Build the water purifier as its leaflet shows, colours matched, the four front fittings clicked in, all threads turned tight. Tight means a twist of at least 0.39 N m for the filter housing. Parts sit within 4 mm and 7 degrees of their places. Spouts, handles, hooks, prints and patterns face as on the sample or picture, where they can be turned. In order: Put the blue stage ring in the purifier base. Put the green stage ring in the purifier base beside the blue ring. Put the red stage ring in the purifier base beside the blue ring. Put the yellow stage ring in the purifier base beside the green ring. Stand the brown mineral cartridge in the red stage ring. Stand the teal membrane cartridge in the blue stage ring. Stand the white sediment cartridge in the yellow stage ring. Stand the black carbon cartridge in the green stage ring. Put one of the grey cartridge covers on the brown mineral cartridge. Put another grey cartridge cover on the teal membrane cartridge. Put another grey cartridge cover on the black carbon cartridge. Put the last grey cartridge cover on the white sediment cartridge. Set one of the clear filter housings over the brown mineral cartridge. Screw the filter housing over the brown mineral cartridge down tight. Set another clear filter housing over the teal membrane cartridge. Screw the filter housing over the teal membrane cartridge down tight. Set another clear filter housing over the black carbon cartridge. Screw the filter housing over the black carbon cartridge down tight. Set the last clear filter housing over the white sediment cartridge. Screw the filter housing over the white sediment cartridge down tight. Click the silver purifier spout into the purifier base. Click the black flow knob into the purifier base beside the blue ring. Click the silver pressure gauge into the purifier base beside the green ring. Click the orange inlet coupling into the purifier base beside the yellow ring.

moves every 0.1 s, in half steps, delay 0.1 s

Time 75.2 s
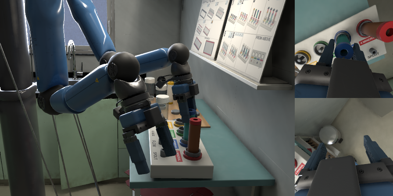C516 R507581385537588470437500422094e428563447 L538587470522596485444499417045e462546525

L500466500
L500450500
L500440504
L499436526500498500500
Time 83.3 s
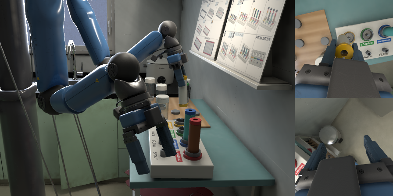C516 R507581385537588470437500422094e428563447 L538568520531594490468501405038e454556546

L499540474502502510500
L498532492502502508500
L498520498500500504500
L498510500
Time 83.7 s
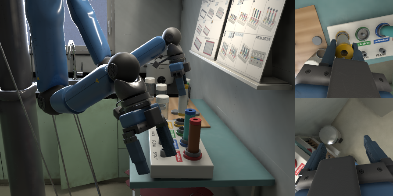C516 R507581385537588470437500422094e428563447 L538576514525596492467500405038e455555543

hold
hold
hold
L500502502
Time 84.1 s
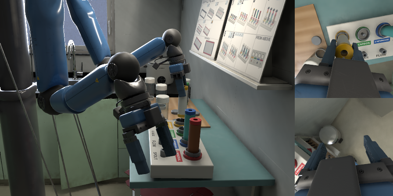C516 R507581385537588470437500422094e428563447 L538576514525596491468500405038e455555543

L498506502
L498510502
L498510500
L498510500
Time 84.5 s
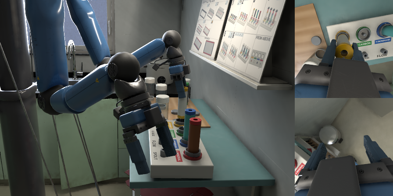C516 R507581385537588470437500422094e428563447 L537578515525596491468500405038e454555543

L500510500
L500510500
L500510500
L500512500
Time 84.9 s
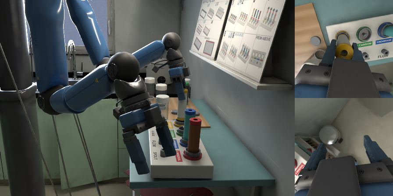C516 R507581385537588470437500422094e428563447 L537580514525596491468500405038e454556544

L500514500
L500518500
L500520500
L500520500
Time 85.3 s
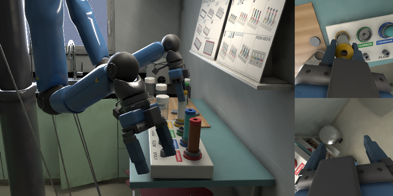C516 R507581385537588470437500422094e428563447 L537582514526596491468500405038e453556544

L500520500
L500520500
L500520500
L498520500500500502500
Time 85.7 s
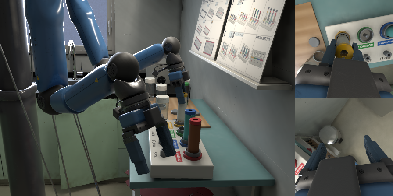C516 R507581385537588470437500422094e428563447 L538584514526596491468500405038e452556544

L498520502
L496520502
L496520502
L496520502
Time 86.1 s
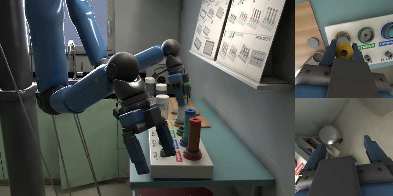C516 R507581385537588470437500422094e428563447 L537587514526596491468500405038e451557544

L494522502
L494526502
L492532502
L490536502
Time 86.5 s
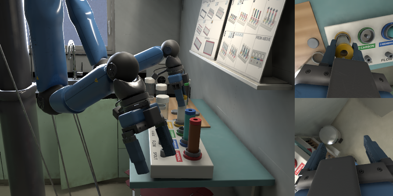C516 R506581385537588470437500422094e428563447 L537587514527596491468500405038e451557545

L502502500500500500500
L500502500502500504500
L502502500
hold
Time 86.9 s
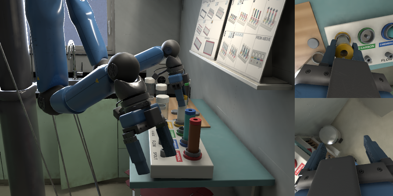C516 R507581385537588470437500422094e428563447 L538587514526596491468500405038e451557545

hold
hold
L498502500500500502510
L498502500500500504508
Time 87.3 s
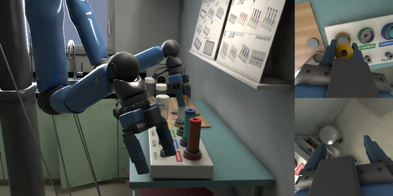C516 R507581385537588470437500422094e428563447 L538587514526596491468500405038e451557545

hold
hold
L498500500
hold
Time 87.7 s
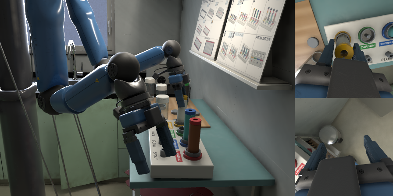C516 R507581385537588470437500422094e428563447 L537587514525597491468500405046e452557544

hold
hold
L500484500
L500466500
L500446500500498498500
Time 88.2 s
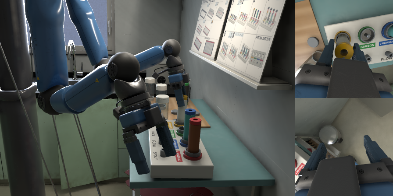C516 R507581385537588470437500422094e428563447 L537586514525597491468500405046e452556544

L502432506498494494500
L509426528498486490500
L513430556496478488500
L516458584498472492500
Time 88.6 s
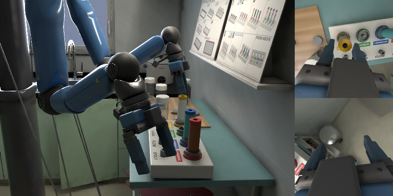C516 R507581385537588470437500422094e428563447 L538572517529595492473500404046e455555544

L519488602500472498500
L519508608500472502500
L517518610500472506500
L517520608500472508500
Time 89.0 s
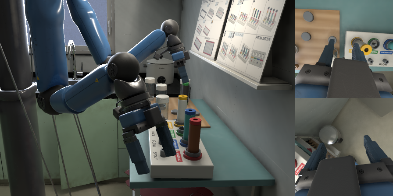C516 R507581385537588470437500422094e428563447 L542567538533594497494499400046e456555550

L517518606502472508500
L517518606502472506500
L517518606500472502500
L517518608500472500500
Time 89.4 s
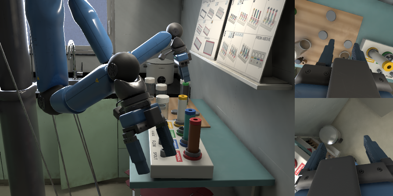C516 R507581385537588470437500422094e428563447 L546571562528596504516500401046e460554557

L517518608502472500500
L517518606502472500500
L519518606500472500500
L519516606500472500500
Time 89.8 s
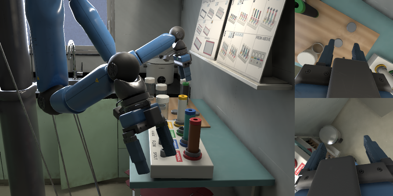C516 R507581385537588470437500422094e428563447 L550576586526596510536500407046e463551565

L517516606502472500500
L517516604502472498500
L516516596502474498500
L512514578502480498500
